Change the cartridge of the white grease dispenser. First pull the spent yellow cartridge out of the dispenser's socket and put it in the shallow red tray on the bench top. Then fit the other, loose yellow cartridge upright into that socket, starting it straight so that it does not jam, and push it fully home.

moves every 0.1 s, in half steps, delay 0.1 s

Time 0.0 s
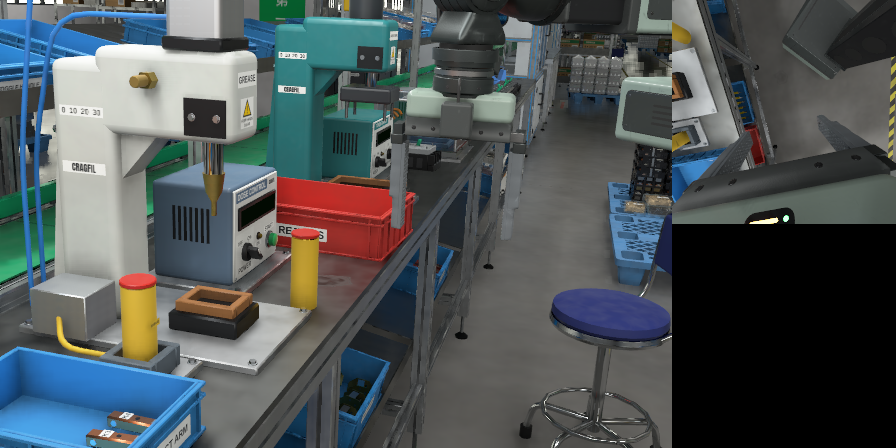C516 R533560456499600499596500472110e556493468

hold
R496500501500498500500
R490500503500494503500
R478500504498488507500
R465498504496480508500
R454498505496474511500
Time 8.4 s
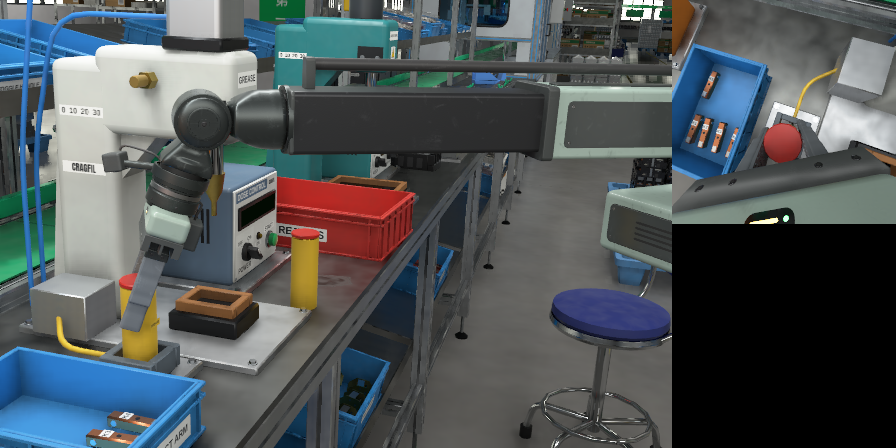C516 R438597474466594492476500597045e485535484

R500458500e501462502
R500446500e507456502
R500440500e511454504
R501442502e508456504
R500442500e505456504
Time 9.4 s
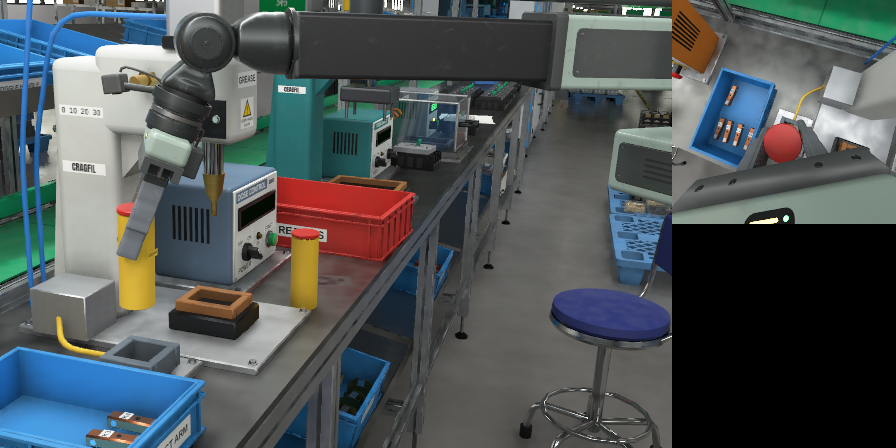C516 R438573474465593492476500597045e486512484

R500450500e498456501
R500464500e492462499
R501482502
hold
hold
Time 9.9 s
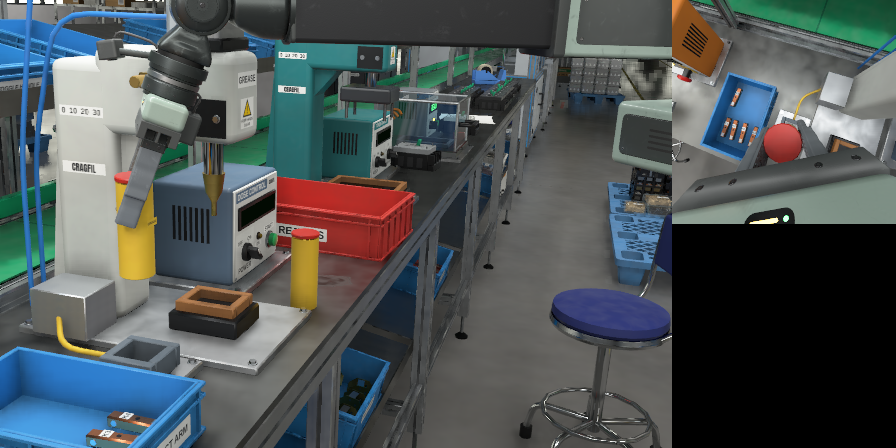C516 R438565474466594492476500597045e485502484

hold
hold
R512500496
R526500491499498498500
R546500485499496498500
R568500481499496498500
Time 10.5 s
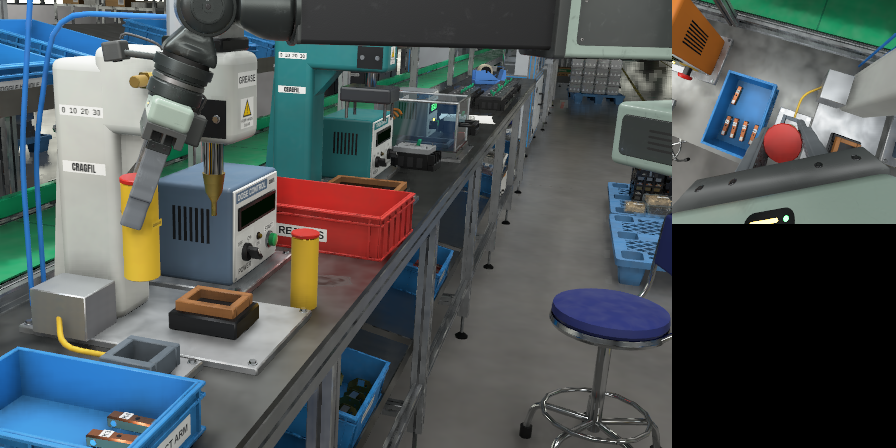C516 R440565473467594492476500597045e487502484

R588500481500494500500
R601500485502494499500
R603502498500496497500
R601502515
R591502542500502497500
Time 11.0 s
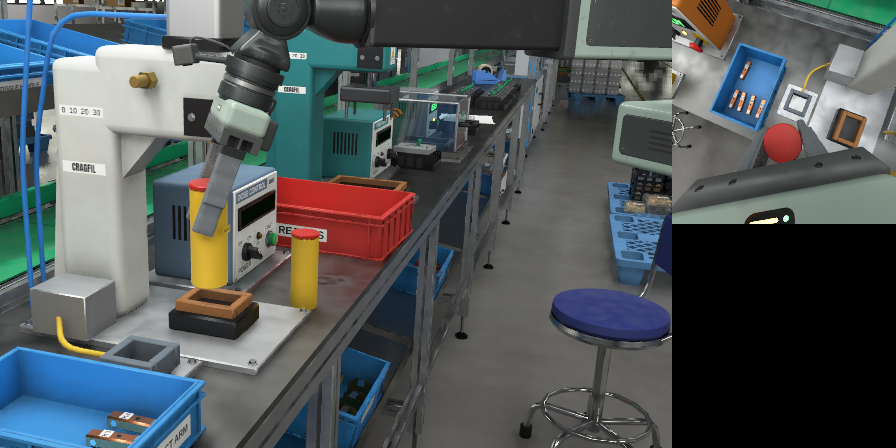C516 R463565469467594490472500596045e510502482

R578502567500506497500
R559502586500510497500
R545502594500512497500
R534500599500514497500
R528500604502516499500
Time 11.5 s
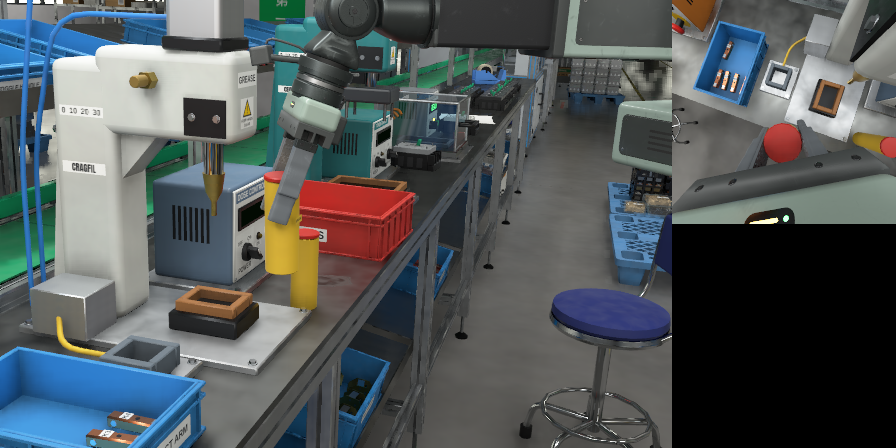C516 R483565487469595492478501597045e528502497

R519500606502516499500
R513502605502516499500
R506502605500518500500
R499500606501518502500
R495498606503518500500
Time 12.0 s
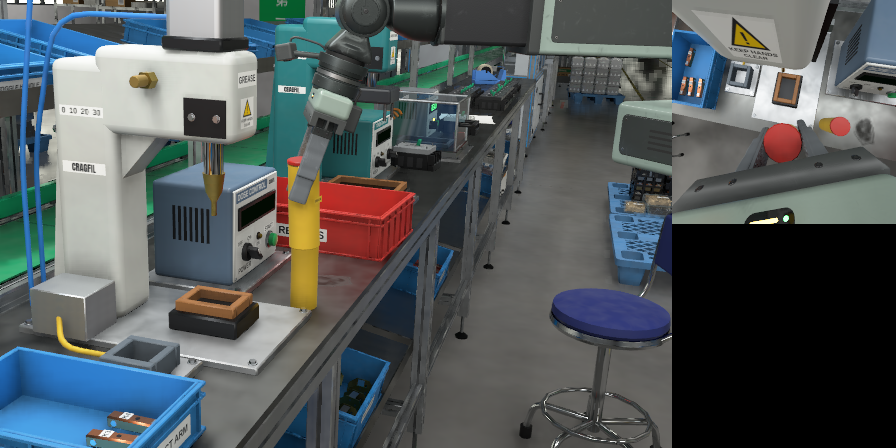C516 R488566515469595496492501600045e534502519

R492500606503518500500
R490498607501518502500
R489498608501518502500
R492498606501518502500
R496500605500518500500
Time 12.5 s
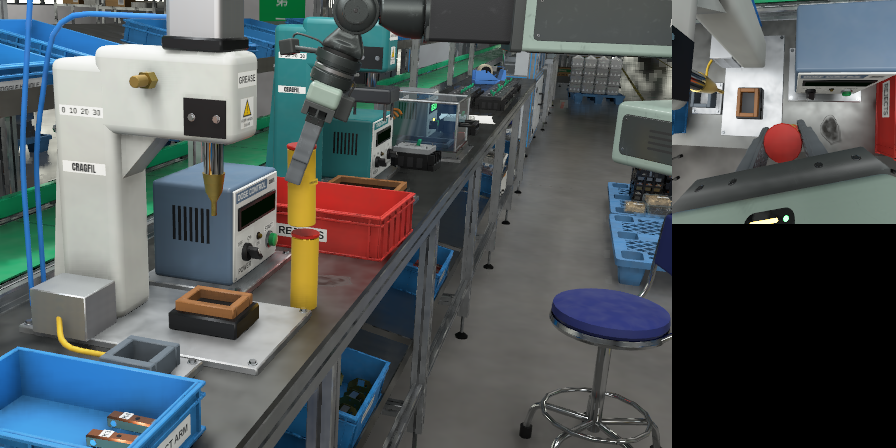C516 R486565544467595502509501600045e533502539

R505500606500518500500
R512498606503516500500
R519498603503516500500
R527498602501518502500
R531498604501518502500
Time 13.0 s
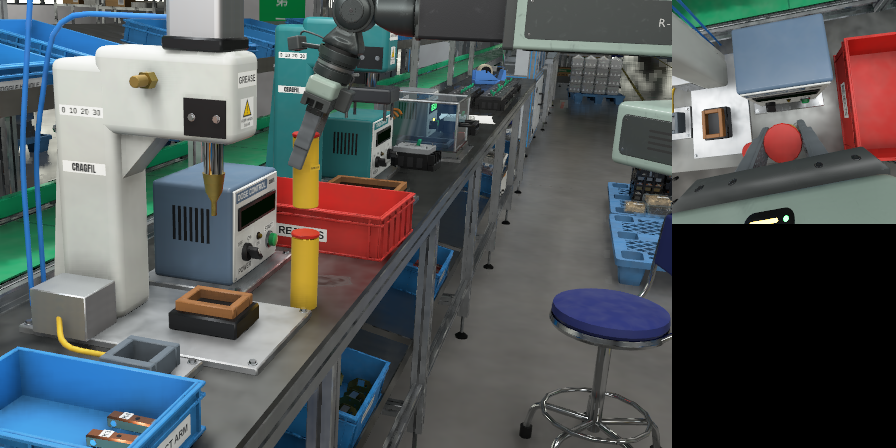C516 R488565572468594507524501597045e533502560

R531500602502518499500
R531500599502518499500
R531498602501518502500
R532498603501516502500
R529498603503516500500
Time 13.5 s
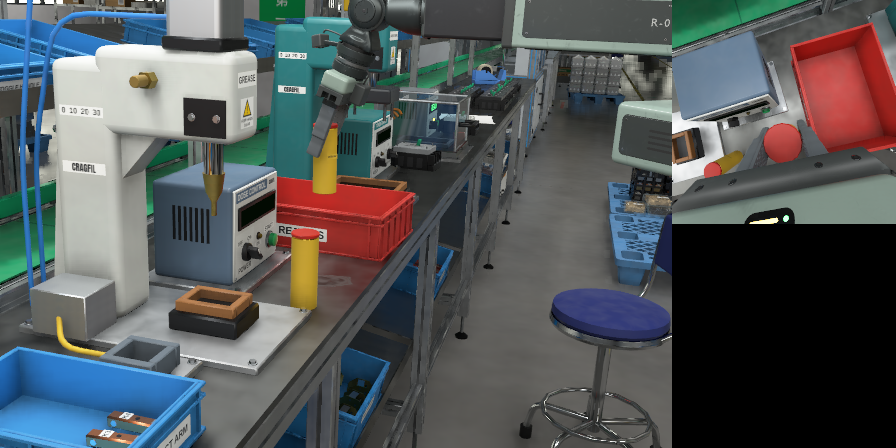C516 R496565600469594513540501592045e540502581

R529500603503518500500
R528498601501518502500
R528498594500514500500
R526498585502512499500
R523498570503512500500
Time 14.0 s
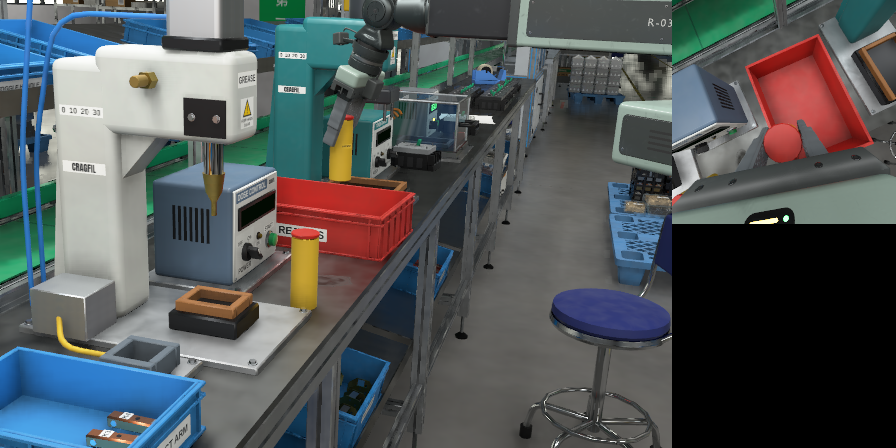C516 R504565627470594517553501585045e545502601

R520498553501510502500
R514498535500506500500
R508500521
R504500509502502499500
hold
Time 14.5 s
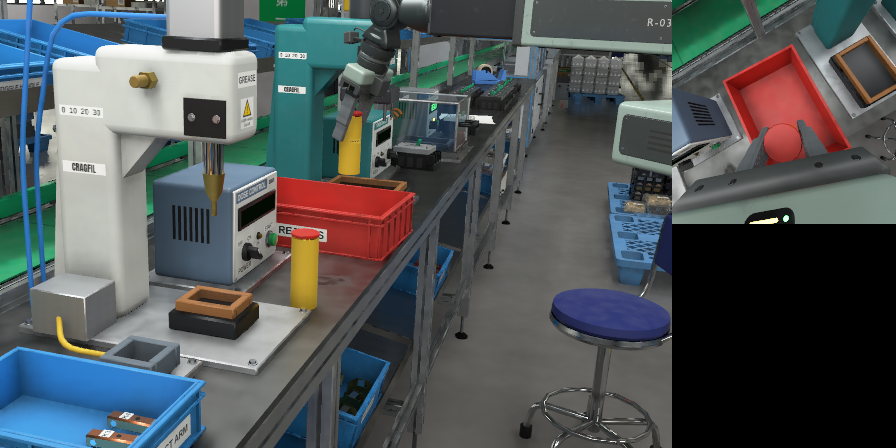C516 R509565640471594520559501581045e548502611

hold
hold
hold
R500502500
R500512500e501514502
R500526500e503528500
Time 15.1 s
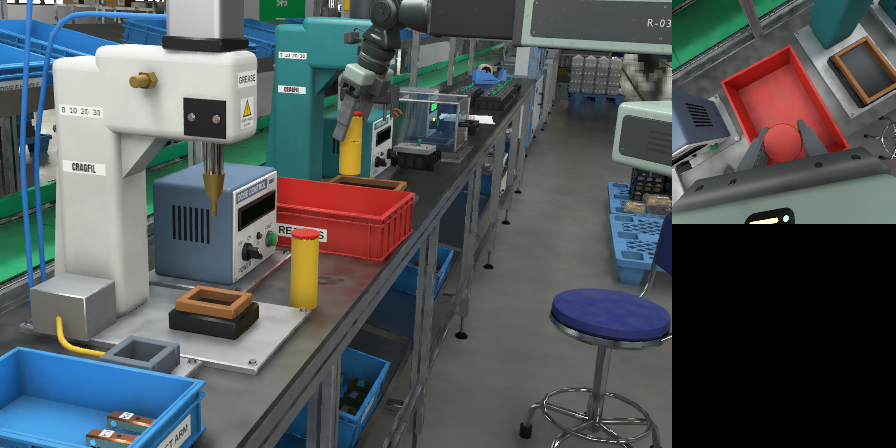C516 R509565641472594521559500581045e548502611

R500540500e501538502
R500550500e497544502
R500560500e492546506
R500554500e495544504
R500554500e498544501
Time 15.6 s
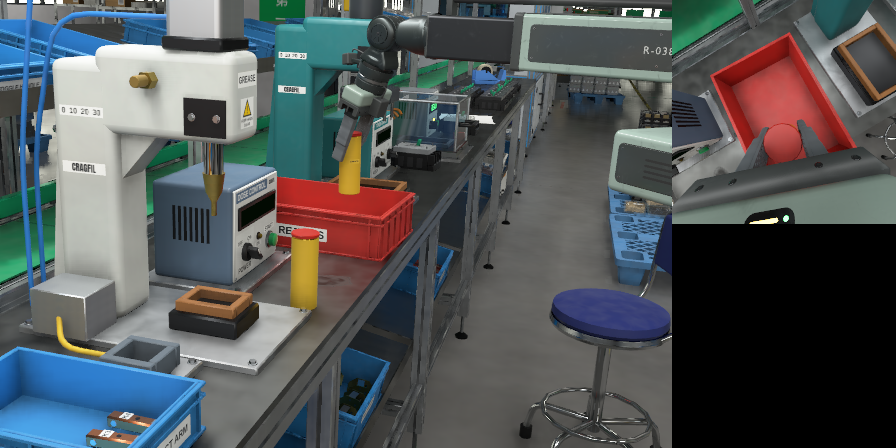C516 R509577641473594520559500581045e547512612

R502554499e500544500
R500554500e498544501
R500554500e498544501
R500552500e500544500
R502552499e500544500
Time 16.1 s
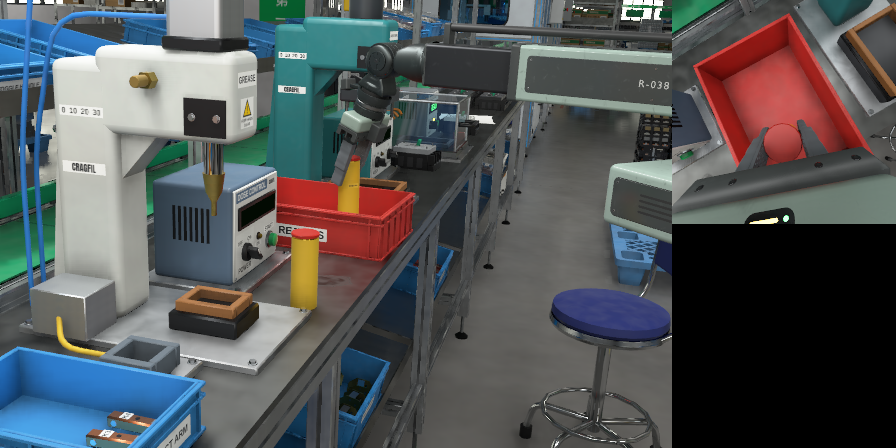C516 R509589641473594520559500581045e547525612

R500552500e500544500
R500546500e503544498
R500532500e508536497
R502516499e505520496
hold
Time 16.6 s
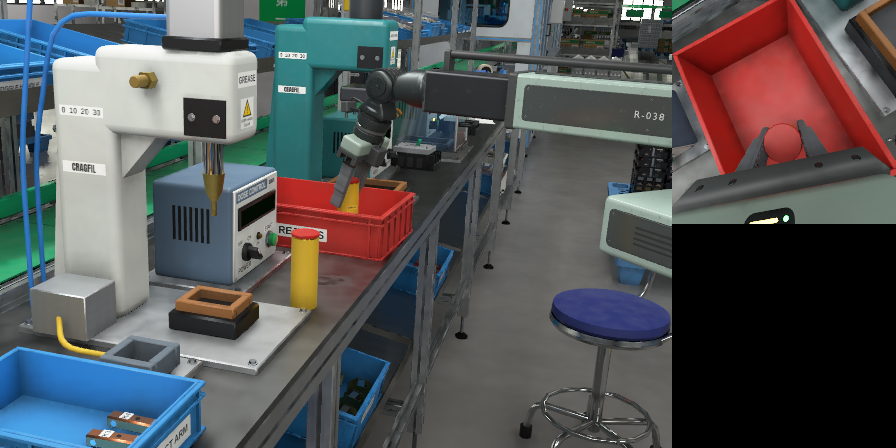C516 R509600641472594521559500581045e548537611

hold
R500500500500500500500
hold
hold
hold
R500500500500500500534
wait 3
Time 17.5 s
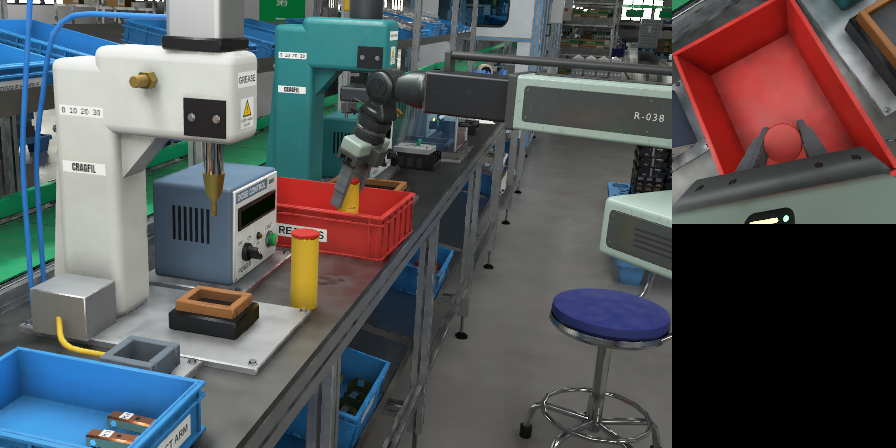C516 R509600641471594521559500581050e548537611

hold
hold
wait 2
R500498500
R500490500e502490499
R500474500e500474500
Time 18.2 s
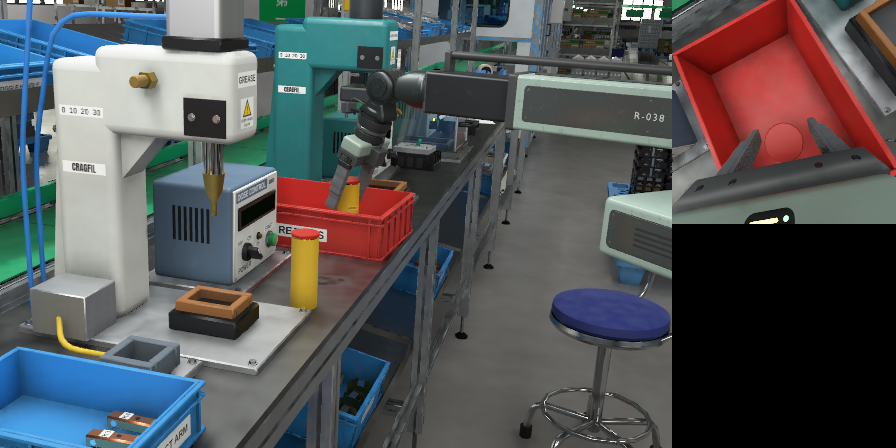C516 R509600641471594521559500581079e548537611

R500456500e503462498
R500444500e506454495
R500442500e506454495
R500444500e505456496
R500448500e502456499
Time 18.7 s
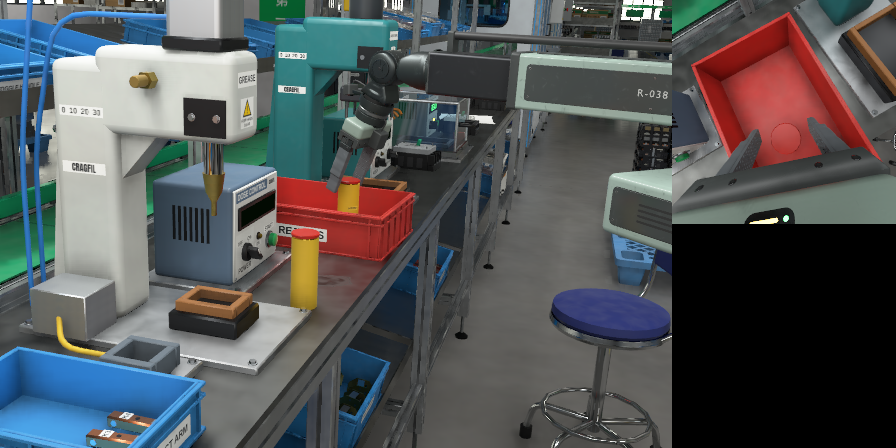C516 R509589641470593521559500581079e549527611

R500456500e495456504
R500474500e495472504
hold
hold
R499500488500498500503
